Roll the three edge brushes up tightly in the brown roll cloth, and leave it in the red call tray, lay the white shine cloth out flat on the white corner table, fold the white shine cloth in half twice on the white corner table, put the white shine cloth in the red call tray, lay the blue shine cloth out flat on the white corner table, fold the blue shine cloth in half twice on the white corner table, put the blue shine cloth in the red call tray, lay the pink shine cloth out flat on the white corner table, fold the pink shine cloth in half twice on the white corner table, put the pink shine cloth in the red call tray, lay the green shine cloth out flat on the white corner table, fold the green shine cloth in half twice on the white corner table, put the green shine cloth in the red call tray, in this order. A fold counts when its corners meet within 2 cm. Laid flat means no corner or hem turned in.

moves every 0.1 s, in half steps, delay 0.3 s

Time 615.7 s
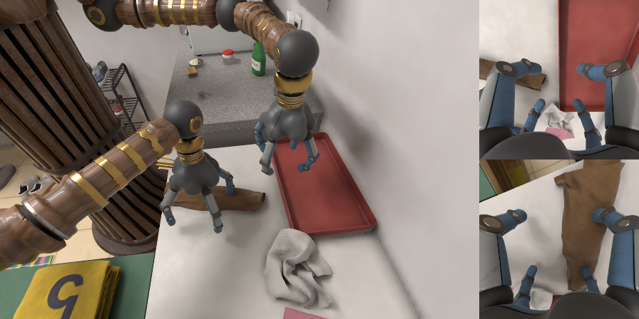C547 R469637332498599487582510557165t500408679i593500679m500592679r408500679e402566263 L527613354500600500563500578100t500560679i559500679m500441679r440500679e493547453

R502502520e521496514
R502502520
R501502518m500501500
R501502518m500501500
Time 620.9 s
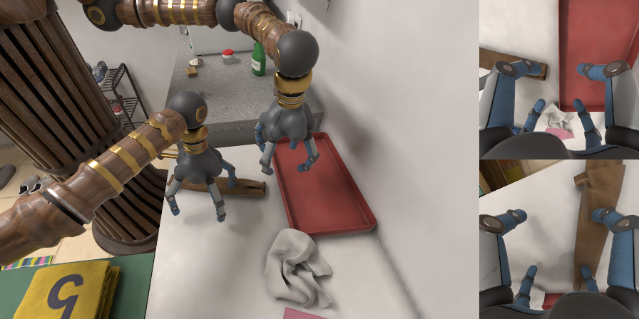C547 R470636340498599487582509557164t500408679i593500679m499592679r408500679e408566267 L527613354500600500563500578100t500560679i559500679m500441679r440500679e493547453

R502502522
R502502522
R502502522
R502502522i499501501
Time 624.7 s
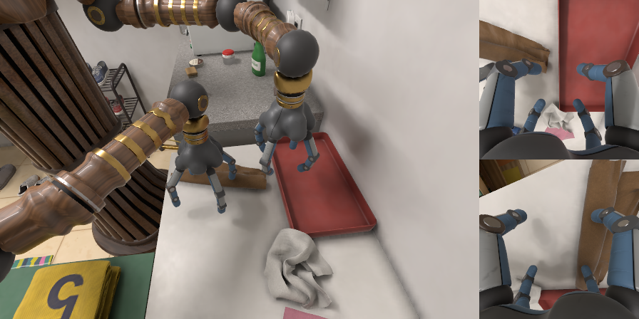C547 R471633343498599487582509557165t500408679i592500679m500592679r408500679e410564269 L527613354500600500563500578100t500560679i559500679m500441679r440500679e493547453

R498514500
R500512500500498500500
R500508500
R498504502498498500500
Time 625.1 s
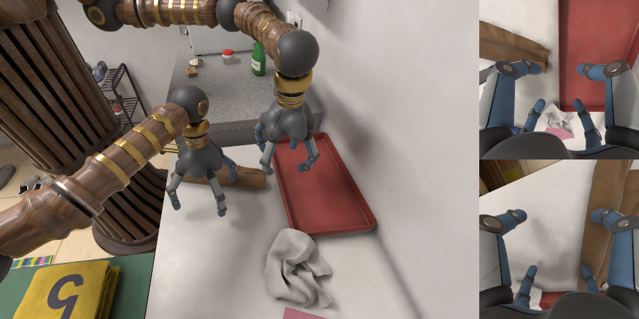C547 R471636342497599487582510557165t500408679i592500679m500592679r408500679e409566269 L527613354500600500563500578100t500560679i559500679m500441679r440500679e493547453

R498504504498498500500
R498504506498498500500m500501500
R498502506498496500500
R501502508
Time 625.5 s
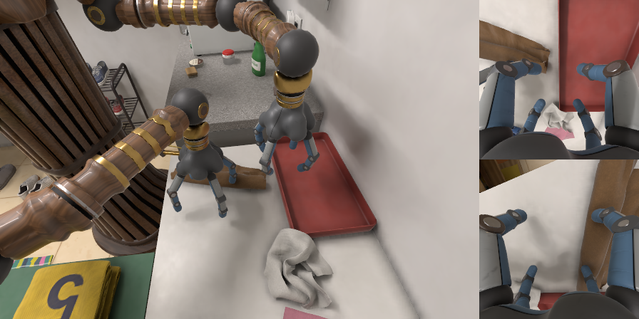C547 R471637342498599487581509558164t500408679i593500679m500592679r408500679e409566269 L527613354500600500563500578100t500560679i559500679m500441679r440500679e493547453

R501502510498498502500
R501502514498498500500i499500500
R501500516498496500500m500500499
R501500516498496500500
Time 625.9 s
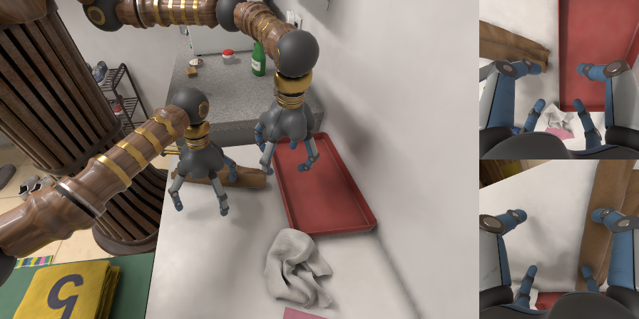C547 R471637344498599487580509560165t500408679i593500679m500593679r408500679e410567269 L527613354500600500563500578100t500560679i559500679m500441679r440500679e493547453

R501502516498496500500
R501502518
R501502518498496500500i501501500
R501502518
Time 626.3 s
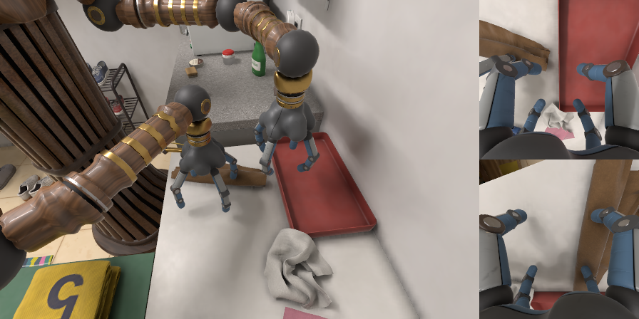C547 R472637346499599487578509562165t500408679i591499679m499592678r408500679e412567271 L527613354500600500563500578100t500560679i559500679m500441679r440500679e493547453

R502502520498496498500i501501500
R502502520m501500501e517496515
R501502518498496500500
R501502518498496500500
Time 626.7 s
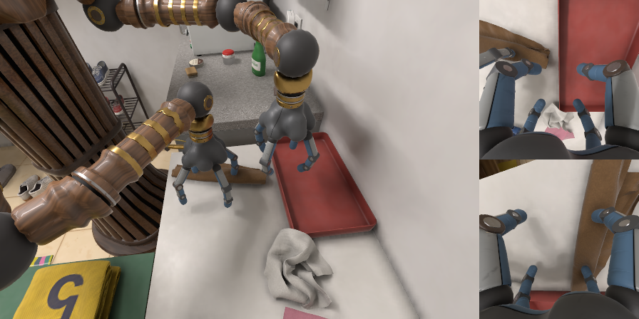C547 R473637350499599487577509564165t500408679i592500679m500592678r408500679e415567273 L527613354500600500563500578100t500560679i559500679m500441679r440500679e493547453

R502502520
R502502520498496500500
R502502520498496500500
R501502518498496500500
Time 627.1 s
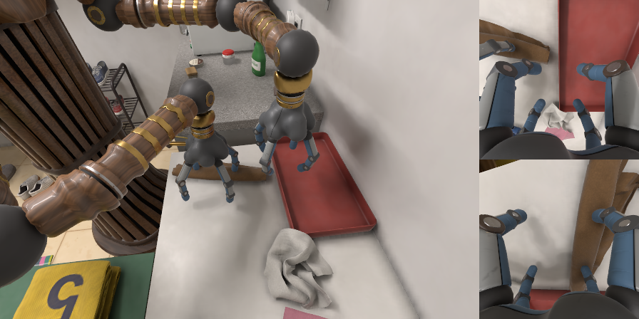C547 R474637354499599487575509565164t500408679i593500679m499592679r408500679e418566276 L527613354500600500563500578100t500560679i559500679m500441679r440500679e493547453

R499502518
R499504518498498500500i499501501m502501501
R499504518498496500500m502501500
R499504516
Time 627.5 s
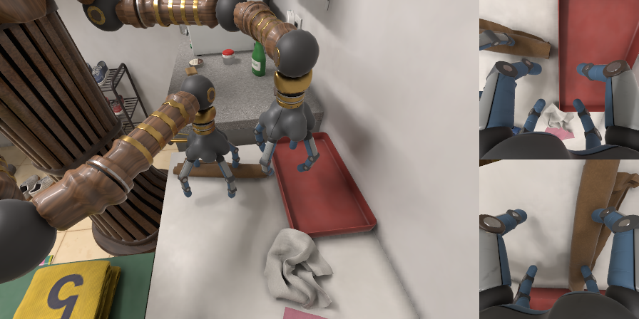C547 R475636357500599488574509567164t500408679i593500679m499592679r408500679e420567278 L527613354500600500563500578100t500560679i559500679m500441679r440500679e493547453

R499506514
hold
Ri498499500
hold
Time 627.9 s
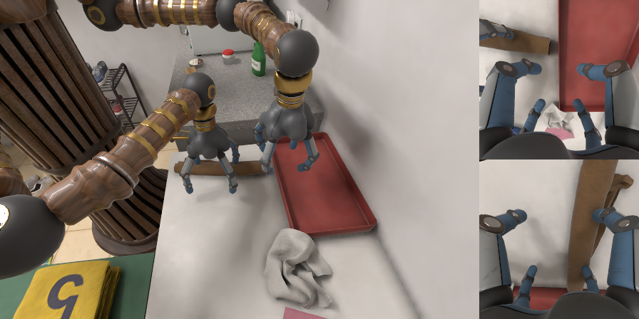C547 R475637360500599488573508568166t500408679i593501679m501593679r408500679e421567280 L527613354500600500563500578100t500560679i559500679m500441679r440500679e493547453

Ri497499500m500499500
hold
Rm499498501
hold
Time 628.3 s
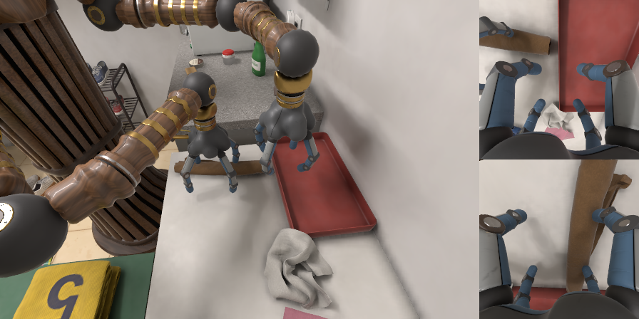C547 R475637361500599488573508568166t500408679i593500679m501594679r408500679e422567280 L527613354500600500563500578100t500560679i559500679m500441679r440500679e493547453

R500502500i498500501
R502494502494500500500
R504488502m499498500
R506484504494500500500
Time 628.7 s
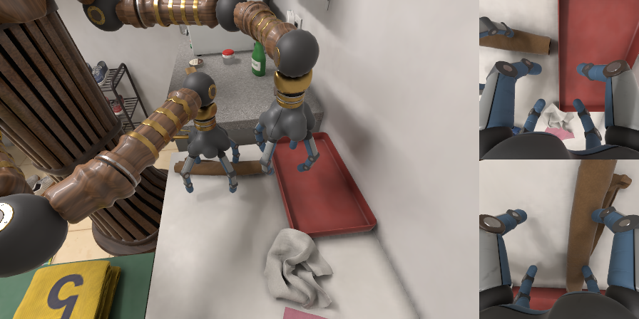C547 R475637361500599488573508568165t500408679i592500679m501593679r408500679e422567280 L527613354500600500563500578100t500560679i559500679m500441679r440500679e493547453

R506482504i501500500m499500500
R502488498m500501500e506486504
R497494490
R497498484
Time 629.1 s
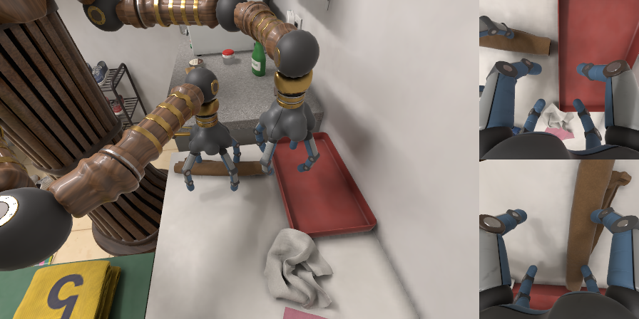C547 R476634361500599485573511568163t500408679i591500679m500591679r408500679e424565282 L527613354500600500563500578100t500560679i559500679m500441679r440500679e493547453

R498498480
R498498476
R498498476
R499498482
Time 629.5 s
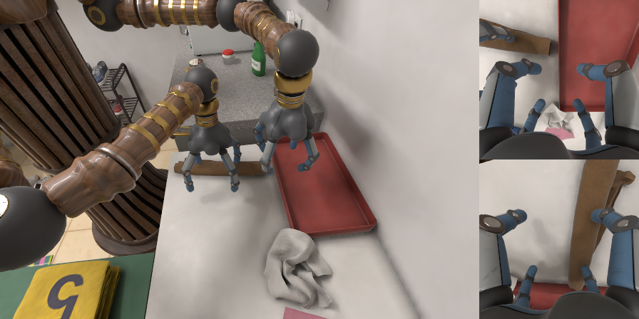C547 R476633357500599485572511568164t500408679i592500679m500592679r408500679e422563280 L527613354500600500563500578100t500560679i559500679m500441679r440500679e493547453

R497498486
R497502492
R500506496
R500510498
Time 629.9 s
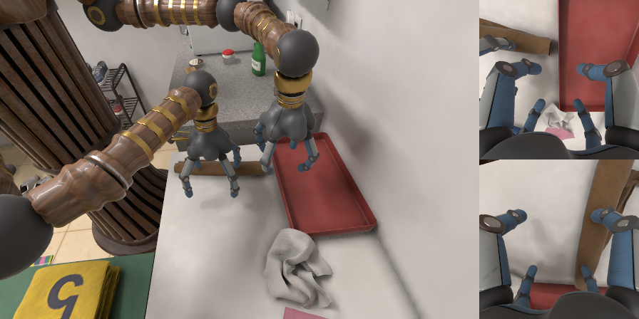C547 R476633353500599485572511568164t500408679i592500679m500592679r408500679e419563277 L527613354500600500563500578100t500560679i559500679m500441679r440500679e493547453

R498514500
R498512500500498500500
R498508500
R498504502
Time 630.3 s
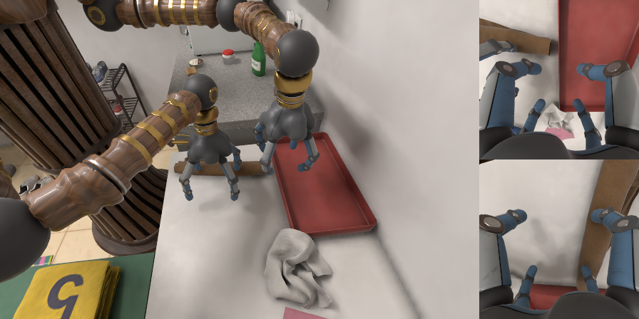C547 R476636352500599485572511568164t500408679i592500679m500592679r408500679e419565276 L527613354500600500563500578100t500560679i559500679m500441679r440500679e493547453

R498502504498498500500
R498502506
R499502510498498500500
R499502512498496498500
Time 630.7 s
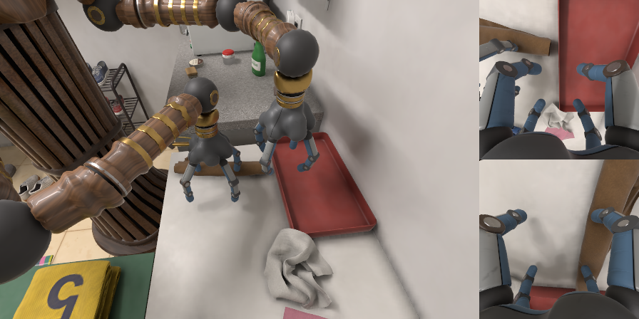C547 R477636352499599485572511569164t500408679i592500679m500592679r408500679e419565276 L527613354500600500563500578100t500560679i559500679m500441679r440500679e493547453

R499502514498496498500i501500500
R497502516498496500500m501501500
R497502518498496500500i501500499m501501499e515496515
R500502520498496498500e515496515
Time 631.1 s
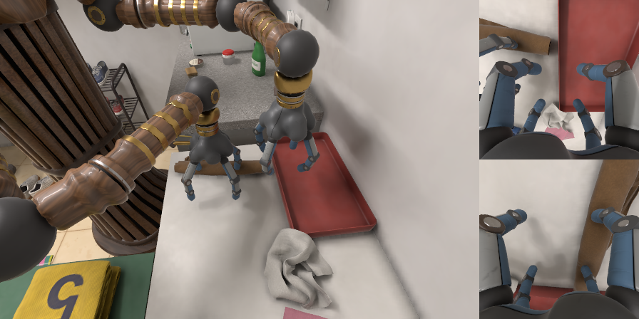C547 R477637354500599485570511570164t500408679i592500679m499592679r408500679e420566278 L527613354500600500563500578100t500560679i559500679m500441679r440500679e493547453

R500502522498496498500e515498515
R498502522498496500500i502501500
R500500520498496500500i502502500m501501500
R500500520
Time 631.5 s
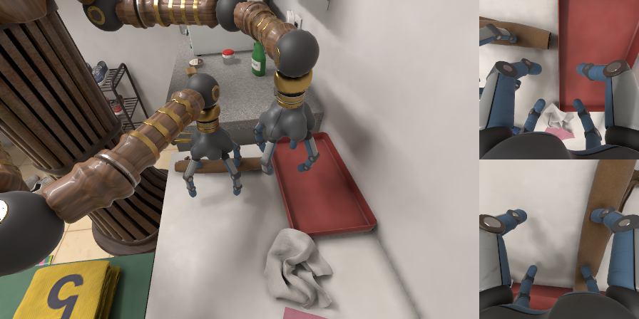C547 R477637358500599485568511572164t500408679i591499678m500592678r408500679e423565280 L527613354500600500563500578100t500560679i559500679m500441679r440500679e493547453

R500502520498496498500
R500502520i501502501
R499502518500498500500
R499502516500498500500
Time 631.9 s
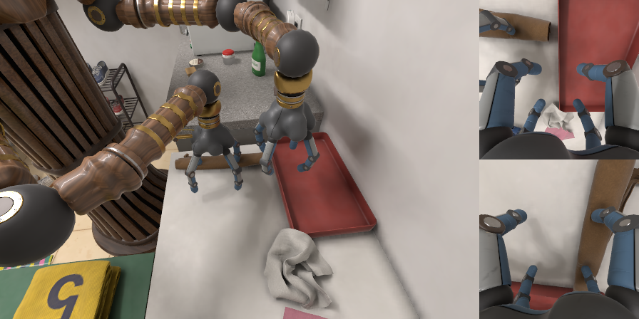C547 R477637362500599485566511574165t500408679i592500678m500592678r408500679e425565283 L527613354500600500563500578100t500560679i559500679m500441679r440500679e493547453

R499502514498498498500
R497502510
R497502508498498498500m500501501
hold
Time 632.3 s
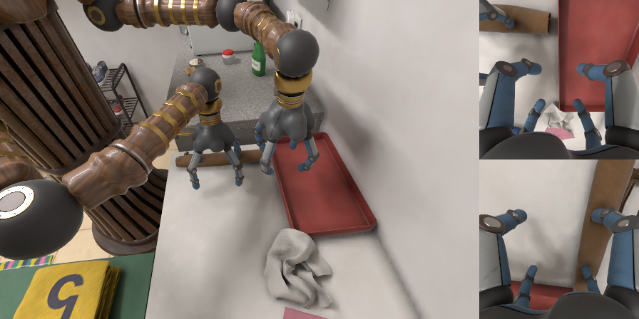C547 R478637366500599485565511576165t500408679i592500679m500592678r408500679e427565285 L527613354500600500563500578100t500560679i559500679m500441679r440500679e493547453

R498502502
hold
hold
hold
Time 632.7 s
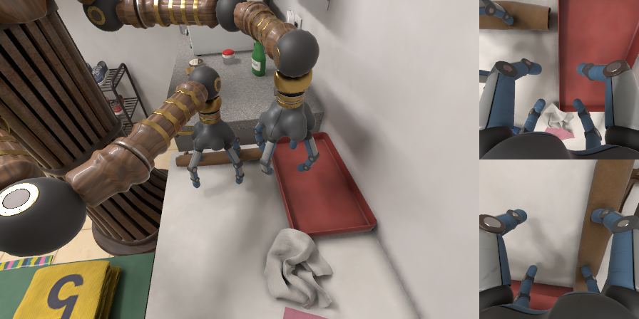C547 R478637366501599485564511576165t500408679i592500679m500592679r408500679e427565286 L527613354500600500563500578100t500560679i559500679m500441679r440500679e493547453

hold
hold
Ri502501500
Ri502501499m500501499
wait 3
R498496502
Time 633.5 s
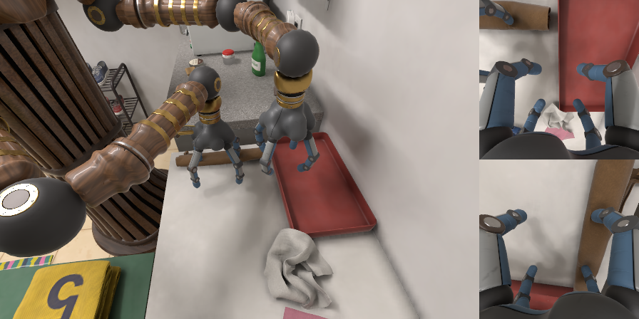C547 R478637366501599486564511576165t500408679i592500679m500592679r408500679e427565286 L527613354500600500563500578100t500560679i559500679m500441679r440500679e493547453

R498488502
R498482500
R498478500i500500501m500500501
R498476502i499499501
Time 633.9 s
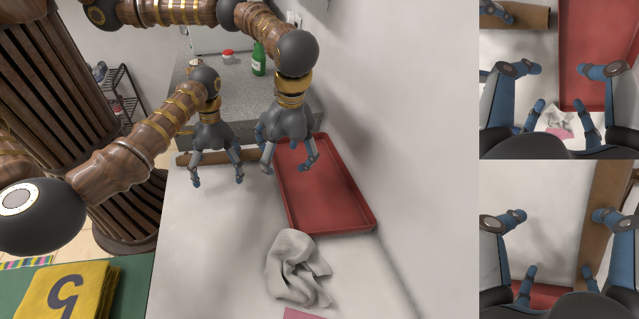C547 R478636367501599485564511576165t500408679i593501678m500593678r408500679e428565286 L527613354500600500563500578100t500560679i559500679m500441679r440500679e493547453

R498478502
R498482502m500499500
R496488500t500502500i498500500m500498500r502500500 Lt500498500i498500500m500502500r502500500
R492494501t500508500i493500500m500493500r507500500e500494498 L496500504t500496499i495500499m500505499r505500499
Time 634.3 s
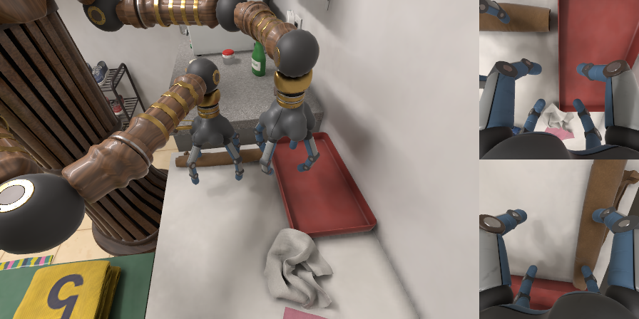C547 R478631367501599485564511576165t500408679i593500679m500593679r408500679e428563286 L527613354500600500563500578100t500560679i559500679m500441679r440500679e493547453

R486496501502500500500t500511500i489500500m500489500r511500500e496496494 L494502506t500498500i499500500m500502500r502500500
R476498502504500500500t500509500i489500500m500489500r511500500 L493504511
R466498501506500500500t500506500i489500500m500489500r511500500 L491506515
R460498501506500500500t500504500i489500500m500489500r511500500 L487510519m500499500
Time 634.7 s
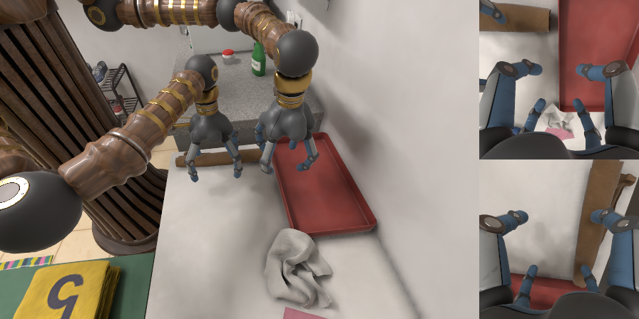C547 R476630367501599485564511576152t500415679i587500679m500587679r414500679e428561285 L527613355500600500563500578094t500557678i556500679m500444678r443500678e493547454

R456498502506500502500t500504500i489500500m500489500r511500500 L486512521
R454500504506498502500t500506500i488500500m500489500r512500500 L486512523
R456500504506498502500t500508500i488500500m500488500r512500500 L486514525
R462500503504500502500t500508500i488500500m500488500r511500500 L484514527
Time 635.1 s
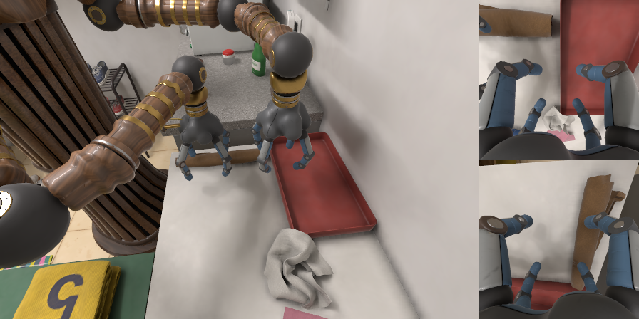C547 R468629367501599490564507577132t500422679i573500679m500573679r428500679e423564280 L525615359500600500563500578096t500558679i558500679m500442679r443500679e493549458

R468500505504500500500t500511500i495500500m500495500r505500500e485504485 L484516529
R472500506504500500500t500512500i495500500m500495500r504500500 L482516528
R476498506t500501499m500497499 L482516528
R478500506502500502500t500504499i488500498m500488498r512500498 L484514525
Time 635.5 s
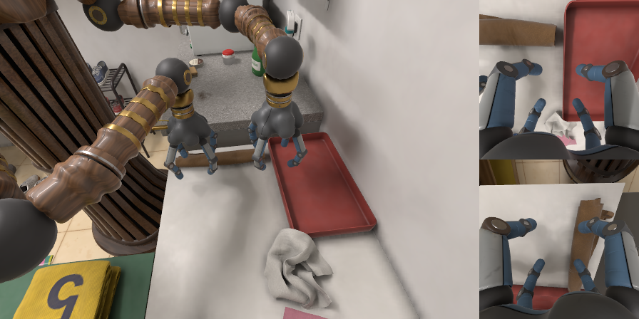C547 R460630367502600494563504577109t500432679i561500679m500561679r440500679e419566277 L522619364500600500563500578096t500558679i558500679m500442679r443500679e494552465

R478502506t500503500i499500500m500499500r501500500 L486514525498500500500
R479502508t500506500i494500499m500495500r506500499 L486512521e500508520
R479500508502500500500i504500501m500504501r495500501 L487510519e499504516
R481502508r497500500 L489510517
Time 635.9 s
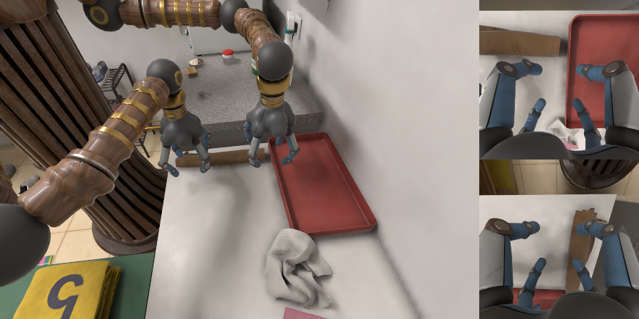C547 R455630369501600495563503577095t500439678i553500678m500554678r447500678e417567275 L518623370500600500563500578096t500558679i558500679m500442679r443500679e494555472

R481502508 L487512515
R481502510502500502500i502500500 L489510515
R481504510r499500500 L489510515
R481504510 L489510515
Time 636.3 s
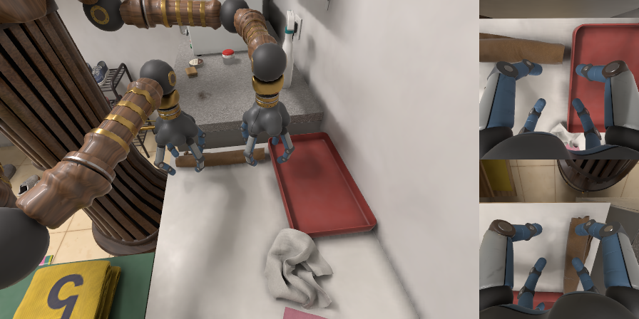C547 R451630370502600496563502577095t500442679i557500679m500557679r443500679e416569275 L516625373500600499563500578096t500558679i558500679m500442679r443500679e493556476

R483502509 L489510515
R485502509502500500500 L489508515
R485504509 L491510513
R485502509 L491510511
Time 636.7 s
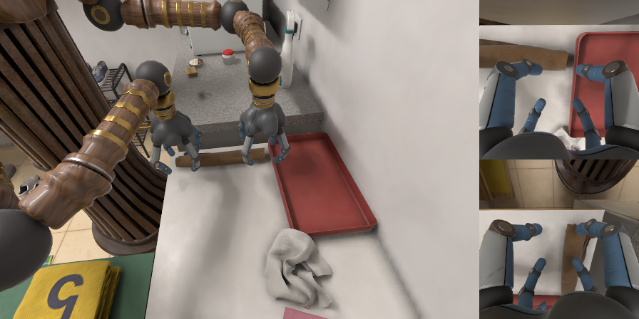C547 R447631372501600497563502577095t500442679i557500679m500557679r442500679e416570276 L514628376500600499563500578096t500558679i558500679m500442679r443500679e493558479

R487502509 L489508511
R489502507 L491508511
R489502507 L493508511
R491502507502500500500 L493506509
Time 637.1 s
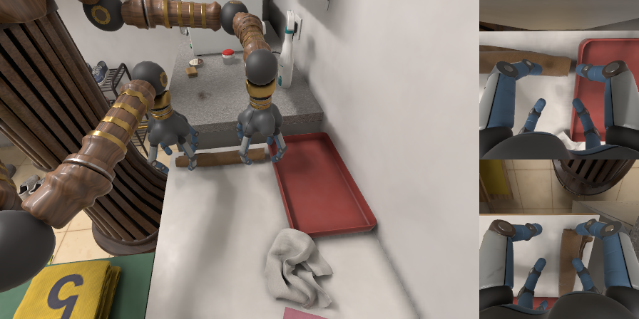C547 R444632374501600498563501577095t500442679i557500679m500557679r442500679e416572276 L512630379500600499563500577096t500558679i558500679m500442679r443500679e492559482

R490502505 L493504507
R492500503 L494504506
R494500502 L496502504
R496500502 L496500502
